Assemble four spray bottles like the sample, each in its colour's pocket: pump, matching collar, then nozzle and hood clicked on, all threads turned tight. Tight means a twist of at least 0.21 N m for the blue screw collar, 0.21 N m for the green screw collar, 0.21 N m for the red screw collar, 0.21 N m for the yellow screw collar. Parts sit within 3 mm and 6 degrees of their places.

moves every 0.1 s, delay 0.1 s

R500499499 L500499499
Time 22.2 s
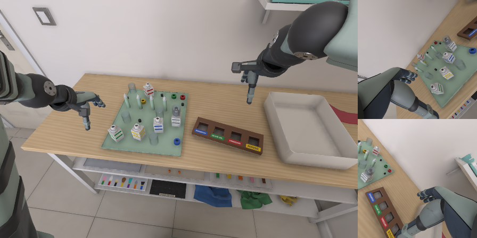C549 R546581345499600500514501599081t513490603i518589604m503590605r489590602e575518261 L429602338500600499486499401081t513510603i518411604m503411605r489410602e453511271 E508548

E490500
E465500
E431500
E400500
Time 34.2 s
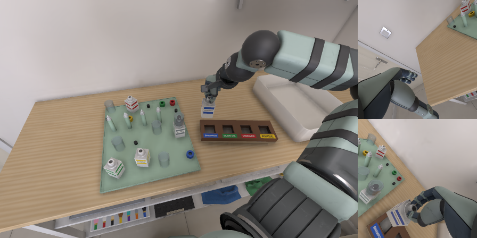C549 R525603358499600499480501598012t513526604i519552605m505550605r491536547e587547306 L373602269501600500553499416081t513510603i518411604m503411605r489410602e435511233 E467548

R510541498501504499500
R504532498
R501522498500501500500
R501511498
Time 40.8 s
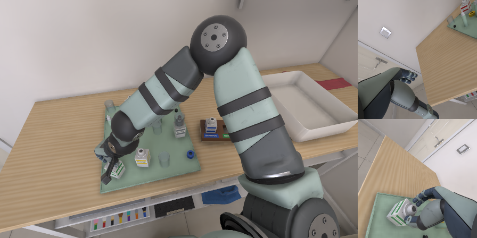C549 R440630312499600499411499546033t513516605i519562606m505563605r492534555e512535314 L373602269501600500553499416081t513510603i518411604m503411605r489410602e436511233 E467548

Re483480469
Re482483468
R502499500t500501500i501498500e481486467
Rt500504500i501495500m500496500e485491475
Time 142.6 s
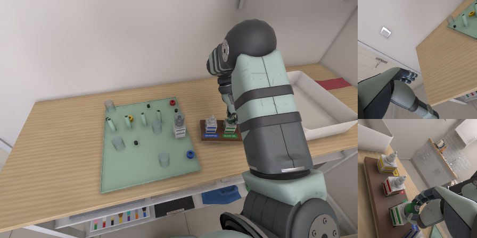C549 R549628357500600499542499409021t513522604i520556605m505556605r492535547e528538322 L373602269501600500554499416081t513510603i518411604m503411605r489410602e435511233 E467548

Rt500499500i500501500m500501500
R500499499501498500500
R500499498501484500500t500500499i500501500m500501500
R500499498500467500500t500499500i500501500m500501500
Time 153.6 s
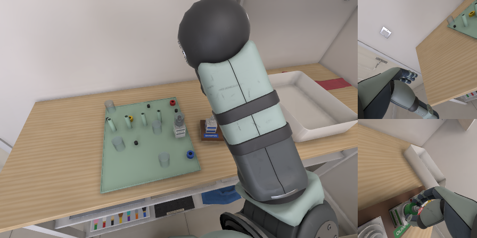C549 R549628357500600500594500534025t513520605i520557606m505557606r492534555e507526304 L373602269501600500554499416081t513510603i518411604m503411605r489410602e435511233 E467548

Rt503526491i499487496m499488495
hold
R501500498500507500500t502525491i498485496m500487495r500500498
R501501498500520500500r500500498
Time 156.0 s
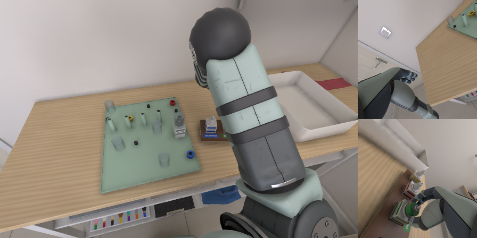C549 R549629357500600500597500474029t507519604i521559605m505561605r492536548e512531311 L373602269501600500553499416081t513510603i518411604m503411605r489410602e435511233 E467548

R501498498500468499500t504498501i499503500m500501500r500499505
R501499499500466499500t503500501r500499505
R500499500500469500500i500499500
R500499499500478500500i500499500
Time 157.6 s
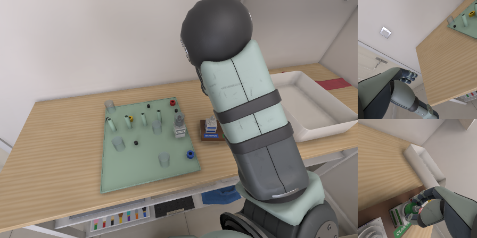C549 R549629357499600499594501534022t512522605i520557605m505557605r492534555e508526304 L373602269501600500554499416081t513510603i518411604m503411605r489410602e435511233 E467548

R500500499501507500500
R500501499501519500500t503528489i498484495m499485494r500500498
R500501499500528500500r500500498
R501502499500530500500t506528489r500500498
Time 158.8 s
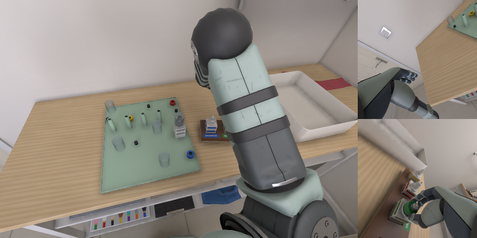C549 R549629357500600500595500468015t509526604i521557606m504550603r492535548e513531312 L373602269501600500554499416081t513510603i518411604m503411605r489410602e436511233 E467548

Ri497478492m500496499
Rt505513496i499488497m500500501
Rt499499500i500499500m500502501r500499501
Ri500501500
R502501501t500499500m500503500
R502500501
Rt501499500i500501500m500504501
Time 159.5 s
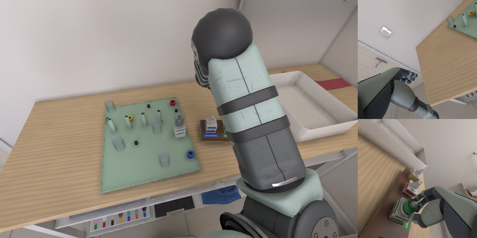C549 R549629357500600499595500468014t510526604i520560606m504545601r492535548e513531312 L373602269501600500553499416081t513510603i518411604m503411605r489410602e436511233 E467548

Rt501495500i500504500m500509502
Rt502489500i500508499m500517504r500500503
Rt503484500i500509499m501524503r500499505
Rt502489500m501517502
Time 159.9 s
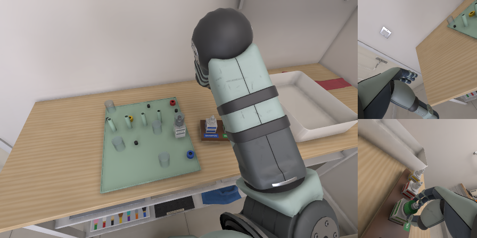C549 R549629357500600500595500468030t511519604i520565606m504557603r492534550e513531312 L373602269501600500554499416081t513510603i518411604m503411605r489410602e435511233 E467548

Ri500502500m501507501r500500504
Rt500499501i500499500m500499501
Rr500500502
hold
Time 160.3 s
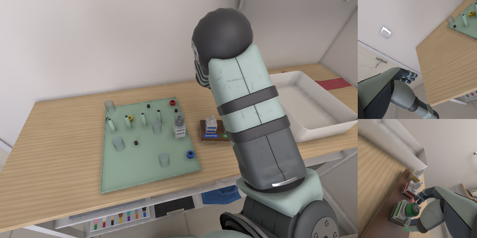C549 R549629357500600500595500468046t512510604i520569605m505568605r492534554e513531312 L373602269501600500554499416081t513510603i518411604m503411605r489410602e435511233 E467548

Ri500499500
Rt500504500i500497500m500497500
R499499499i500495500m500496500
Rt501502500i500499500m500499500
Rt501506499i500497500m500497499r500500499
R500500499500494499500t500500499i500500501m501500500r500500501
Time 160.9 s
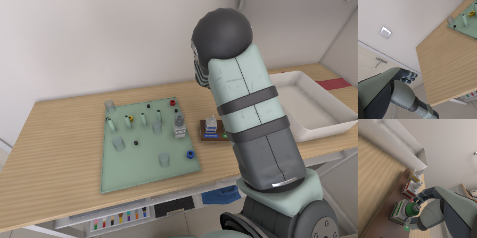C549 R549629357500600500595500468038t512514605i520565605m505564605r492534555e512531312 L373602269501600500554499416081t513510603i518411604m503411605r489410602e435511233 E467548

R500500499500483499500t500504499i500498500m500498500r500500499e488499492
R500499499500474500500t500499500m500500501r500500501
R500498499500468500500
R501498499500467500500
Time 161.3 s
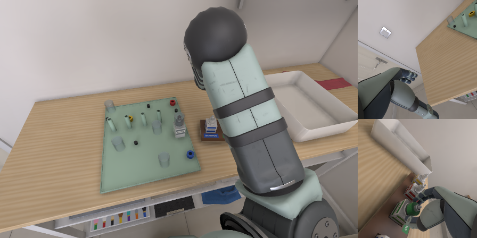C549 R549629357500600499599499490034t513517604i520563605m505563605r492534555e509530309 L373602269501600500554499416081t513510603i518411604m503411605r489410602e436511232 E467548

R501499499500469500500
R501499499500478500500
R500500499500490500500
R500500500
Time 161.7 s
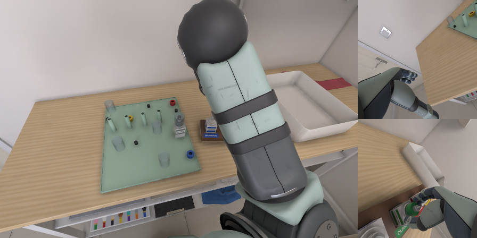C549 R549629357501600499595500532035t513516604i520563605m505564606r492534556e507527304 L373602269501600500554499416081t513510603i518411604m503411605r489410602e436511233 E467548

hold
hold
R502499498500500501500t500503500i500497500m500496499
R502498498t500506500i500493500m500492499
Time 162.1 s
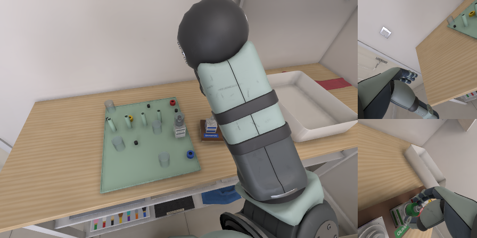C549 R549629357500600499594500534035t513516604i520563605m505564606r492534556e507526304 L373602269501600500553499416081t513510603i518411604m503411605r489410602e436511233 E467548

Rt500509500i500490500m500489499
R501499499t500502500i500499500m500499500
Rt501510498i499496499m500497499r500500498
Rt502521493i499492497m500492496
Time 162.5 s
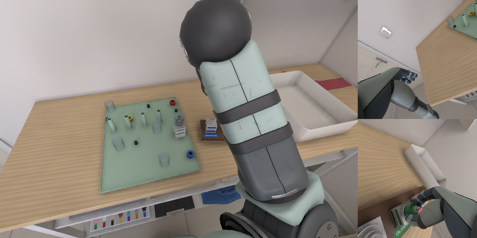C549 R549628357500600499594501535024t513520605i520557606m505556605r492534556e508526304 L373602269501600500554499416081t513510603i518411604m503411605r489410602e435511233 E467548

Rt503526490i498488496m499488495r500500497
R500500499500502500500t502524491i498488496
R500500499500514500500t502525491i498486496m500486495r500500498
R500501499500526500500r500500498
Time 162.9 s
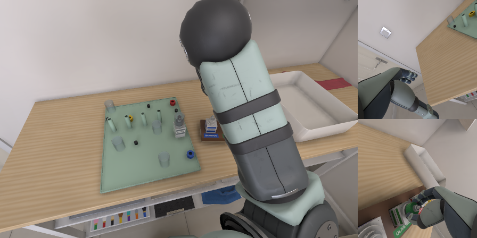C549 R549629357500600499594501534021t513524604i520557605m504557605r492534553e508526304 L373602269501600500553499416081t513510603i518411604m503411605r489410602e436511233 E467548

R501502499500530500500r500500498
R501502499500528500500t507525490r500500498
R501502498500525500500
R501501498500522500500t511525490m498486494r500500498
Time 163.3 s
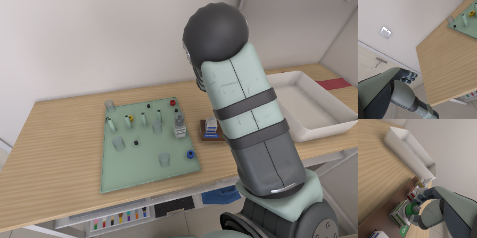C549 R549629357500600499600500495020t507523603i520555605m506557605r492534551e509529308 L373602269501600500553499416081t513510603i518411604m503411605r489410602e436511233 E467548

R501501498499517501500t513525490m498486494r500501498
R501501498499512501500
R500501498500507500500t515526490r500501499
hold
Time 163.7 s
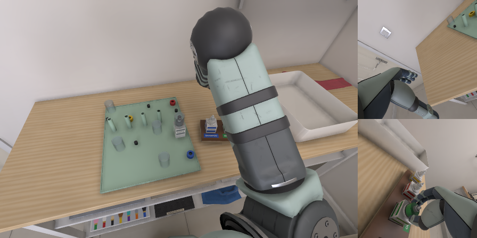C549 R549629357500600499595500470019t506523603i521555605m505556605r492535548e512531312 L373602269501600500553499416081t513510603i518411604m503411605r489410602e436511232 E467548

hold
Rt516526490i497488496r500501499
Rt512520494i497491497m499490496
R501500498t504507499i499497499m500496499
Rt499500500i500501500m501500500r500499501
Rt499500500m501501500r500499501
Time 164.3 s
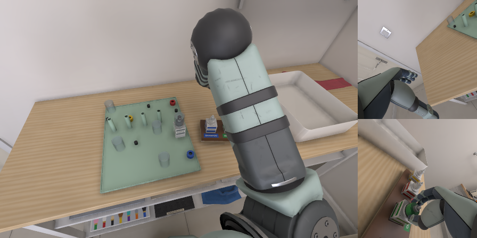C549 R549629357500600500595500468021t507523604i521555605m505556605r492536547e512531312 L373602269501600500554499416081t513510603i518411604m503411605r489410602e436511233 E467548

Rt500500499i500501500m500501500
Rm500501500
Rt500498500i500503500m500503500
Rt502493500i500507500m500507500r500499502
Rt505489501i499510500m500509500r500499504
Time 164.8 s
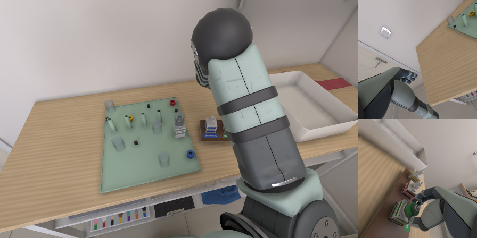C549 R549629357500600499595500468025t506520603i521558605m505558605r492535548e512531312 L373602269501600500554499416081t513510603i518411604m503411605r489410602e436511233 E467548

Rt505492501i499507500r500499505
Rt504497501m500503500r500500505
hold
Rr500500502
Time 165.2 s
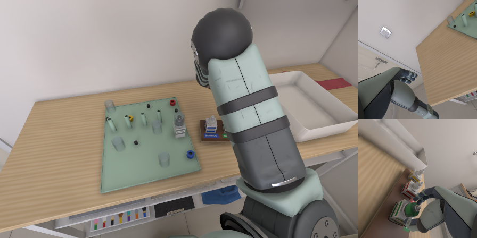C549 R549629357500600499595500468043t511511604i520566605m506567605r492534553e512531312 L373602269501600500554499416081t513510603i518411604m503411605r489410602e436511233 E467548

R500497499
R500490499
R499482499500498500500
R491475500500491500500
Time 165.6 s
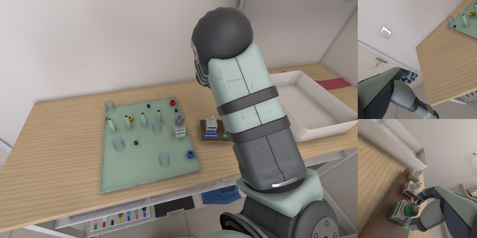C549 R549628357500600499595500468042t512512605i520566605m506567605r492534555e512531311 L373602269501600500553499416081t513510603i518411604m503411605r489410602e436511233 E467548

R480472502500481500500e480487475
R467476504500472500500e474489470
R458483505500466500500e475492470
R454490507500463500500
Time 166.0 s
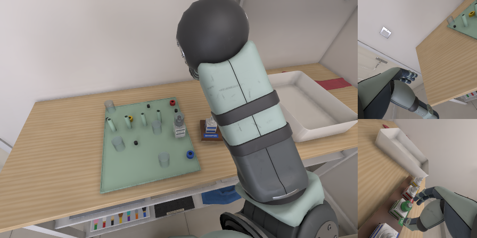C549 R541618358500600499600500493042t512512605i520566605m506567605r492534555e505525301 L373602269501600500554499416081t513510603i518411604m503411605r489410602e435511233 E467548

R454494507500463501500e489493478
R454496507500463501500e502491486
R454496507500463500500e508490492
R455498507500463500500e509492497
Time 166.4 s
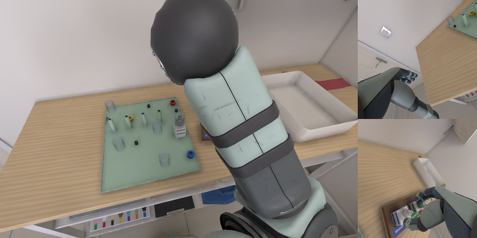C549 R521614362500600498588501547042t512512605i520566605m506567605r492534555e501522291 L373602269501600500553499416081t513510603i518411604m503411605r489410602e436511233 E467548

R454499507500463501500e507495499
R454499507500463501500e503498499
R454499508501463501500
R454499507501463500500
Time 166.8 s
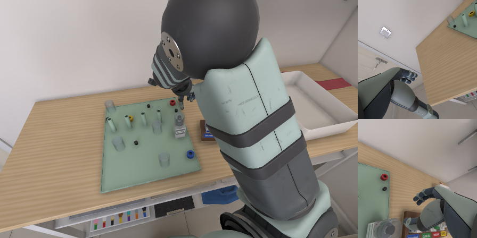C549 R500614365500600498550502586042t512512605i520566605m506567605r492534555e503519290 L373602269501600500553499416081t513510603i518411604m503411605r489410602e436511233 E467548

R454500507500463500500
R454501507500463500500
R454503507500463501500
R454505507500463501500
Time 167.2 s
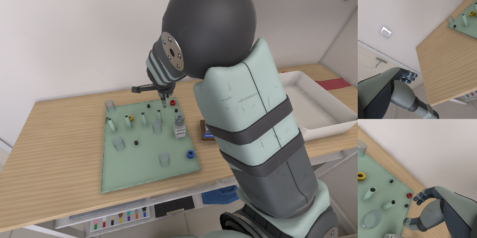C549 R480614368500600498497502600042t512512605i520566605m506567605r492534555e503520292 L373602269501600500554499416081t513510603i518411604m503411605r489410602e436511233 E467548

R455508508500463500500
R455511508500463500500
R455516507500463501500
R457523506500463501500
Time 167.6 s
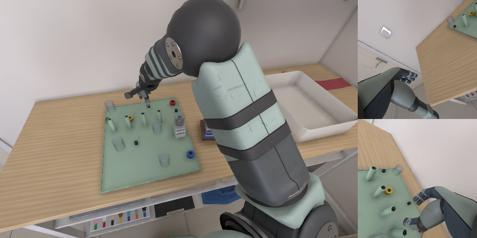C549 R459618372500600498445502583042t512512605i520566605m506567605r492534555e504527302 L373602269501600500554499416081t513510603i518411604m503411605r489410602e436511233 E467548

R460530506500464501500
R469536505501469501500
R480539503501476500500
R490532500500484500500
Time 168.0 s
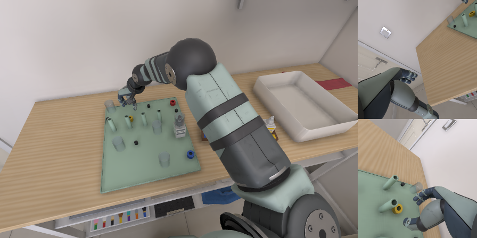C549 R442630375500600498411500545042t512512605i520566605m506567605r492534555e502546316 L373602269501600500554499416081t513510603i518411604m503411605r489410602e436511232 E467548

R496523499500490501500
R499511499
R501503499500499500500
hold
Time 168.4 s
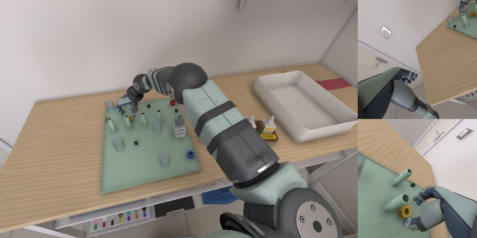C549 R439641375499600499405500530042t512512605i520566605m506567605r492534555e501558321 L373602268501600500554499416081t513510603i518411604m503411605r489410602e436511232 E467548

hold
R501507499
R501514499
R501517499
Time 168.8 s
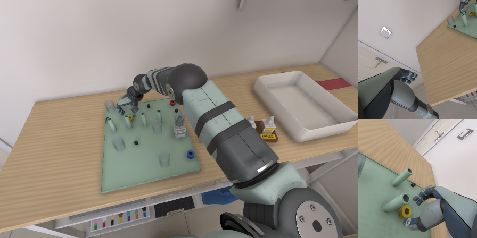C549 R439642375500600499404500530042t512512605i520566605m506567605r492534555e501559321 L373602269501600500553499416081t513510603i518411604m503411605r489410602e436511233 E467548

R501515499
R501509499
hold
hold
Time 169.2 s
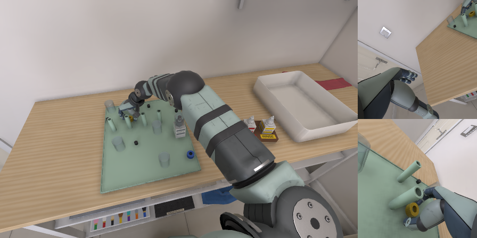C549 R440648375500600498404500530042t512512605i520566605m506567605r492534555e500564322 L373602269501600500553499416081t513510603i518411604m503411605r489410602e436511232 E467548

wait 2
Rt500502500i500498500m500499500
R501499499500501500500t500505500i500495500m500495500
hold
Rt500505500i500495500m500495500
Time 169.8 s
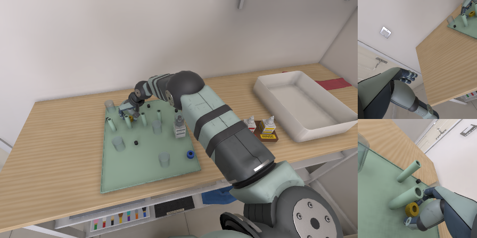C549 R440648375500600498405500530037t512515605i520564605m505564605r492534555e500563322 L373602269501600500554499416081t513510603i518411604m503411605r489410602e436511232 E467548

Rt500505500i500496500m500496500
Ri500496500m500496500
Rt500505500i500496500m500496500
Rt500505500i500496500m500496500
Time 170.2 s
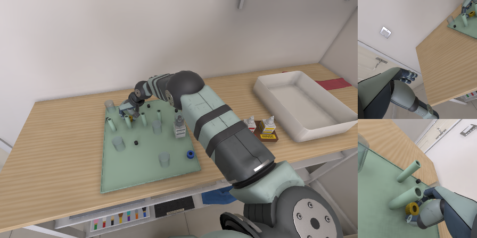C549 R440648375500600498405500531027t512520605i520559605m505559605r492534555e500563322 L373602269501600500554499416081t513510603i518411604m503411605r489410602e436511232 E467548

Rt501500500i500496500m500495500
R501498499t501505499i499499500m500499500
R501489499500499500500t501512497i499496499m500497498r500500498
R503478499500498500500t501519494i499494498m499495497
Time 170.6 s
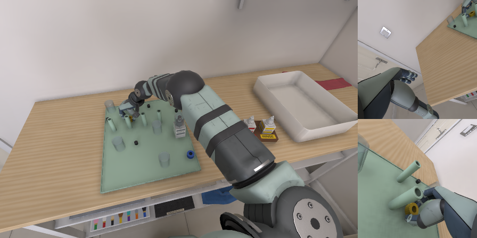C549 R440648375500600498405500530024t513520605i520557605m506557605r492534555e500563322 L373602269501600500554499416081t513510603i518411604m503411605r489410602e436511232 E467548

R508465498500496500500i499492498m499493497r500500497
R516457497500494500500t501517495i499491497m500491497
R529454496500491500500i498490497r500500498
R543457495500488500500r500500498
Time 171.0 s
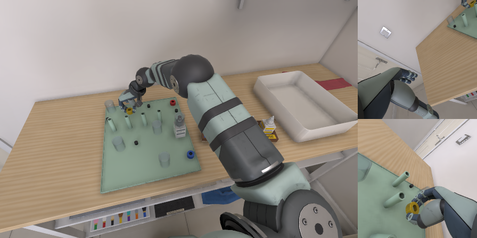C549 R444632375500600499403500523022t513523604i520557605m505557605r492534552e504553321 L373602268501600500553499416081t513510603i518411604m503411605r489410602e436511232 E467548

R554465494500486500500r500500498
R560475494500486500500
R563484494499485500500i499491498r500500498
R564490494499484500500
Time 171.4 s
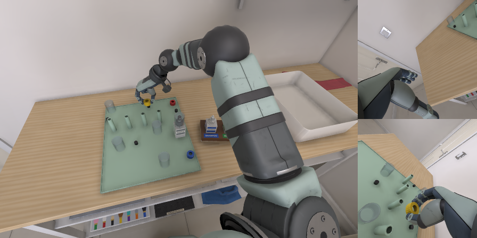C549 R467619373499600499400499503022t513523604i520557605m506557605r492534550e516540320 L373602269501600500553499416081t513510603i518411604m503411605r489410602e436511233 E467548

R565495493499484499500
R565497493500485499500r500501499
R565499493500485500500
R564499493500485500500
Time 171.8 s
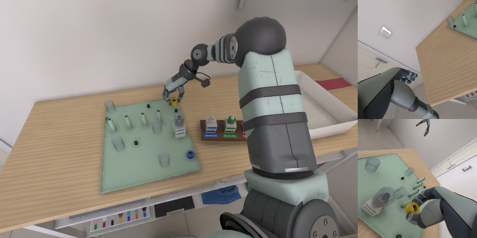C549 R494616370499600499402499480022t513523604i520557605m506557605r492534548e532537322 L373602269501600500553499416081t513510603i518411604m503411605r489410602e435511232 E467548

R564500493499485499500
R564500493499484499500t500516495r500501499
R565500493500484500500e547515500
R563500493500485500500e548516497
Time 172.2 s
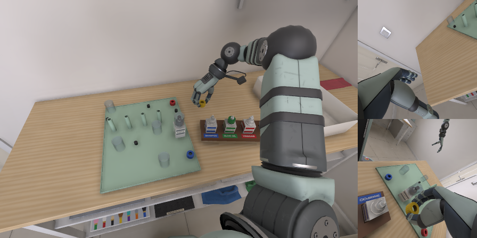C549 R522616368500600499409499458022t512523604i520557605m506557605r492535548e548541324 L373602269501600500553499416081t513510603i518411604m503411605r489410602e435511232 E467548

R557499492499487500500
R550499493500488499500
R538499495500490499500
R526499496500493499500
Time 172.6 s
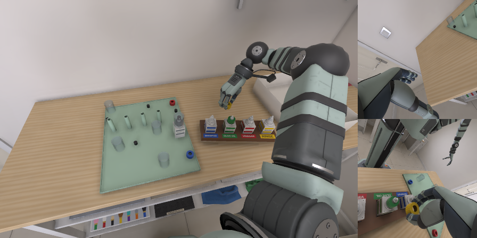C549 R546616366499600499419499442022t512523604i520557605m506557605r492536547e566548322 L373602269501600500553499416081t513510603i518411604m503411605r489410602e435511233 E467548

R513499497
hold
hold
hold
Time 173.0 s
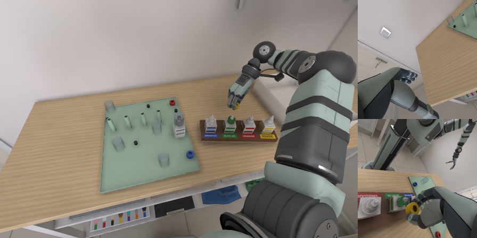C549 R551616365499600499421499438022t512523604i520557605m506557605r492536547e571552321 L373602269501600500554499416081t513510603i518411604m503411605r489410602e435511233 E467548

hold
hold
R499499498
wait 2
R499499498t502516495r500501500
hold
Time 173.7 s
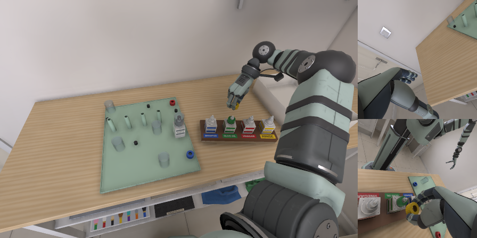C549 R551616365500600499421499438022t512523604i520557605m506557605r492536547e571551321 L373602269501600500553499416081t513510603i518411604m503411605r489410602e435511233 E467548

hold
B499497495
B497490481
R501499498 B494481463
